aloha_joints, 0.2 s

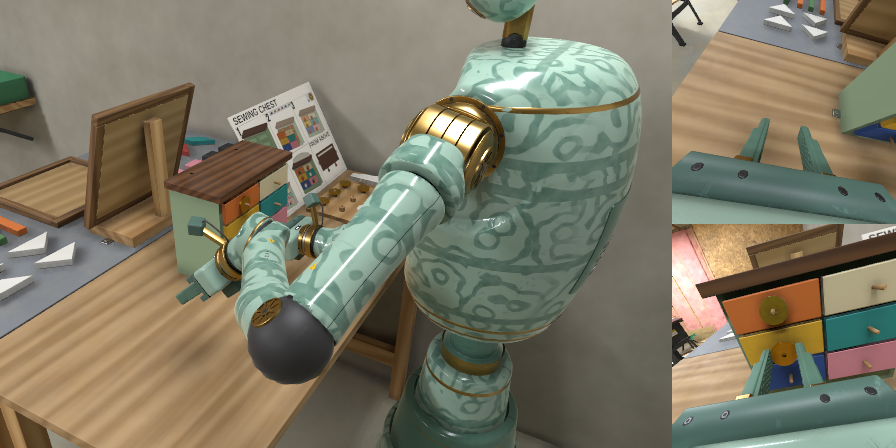R joints 24 -6 -69 79 -45 -77 -73, 475 100 128, 99 8 -11, 8 -100 1, 32. L joints 13 67 -40 129 32 -72 -91, 434 329 125, 71 6 -70, 8 -100 0, 41. Torso joints 416. Base. Camera -162 887 716, 43 -76 -49, -86 -51 5
[0.231, 1.171, -0.695, 2.243, 0.558, -1.255, -1.590, 0.37, 0.412, -0.103, -1.212, 1.381, -0.777, -1.342, -1.281, 0.30, 0.416, 0.000, 0.000, 0.000]

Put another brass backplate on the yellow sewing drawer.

[0.231, 1.171, -0.695, 2.244, 0.558, -1.256, -1.590, 0.37, 0.419, -0.106, -1.209, 1.370, -0.775, -1.336, -1.280, 0.21, 0.416, 0.000, 0.000, 0.000]
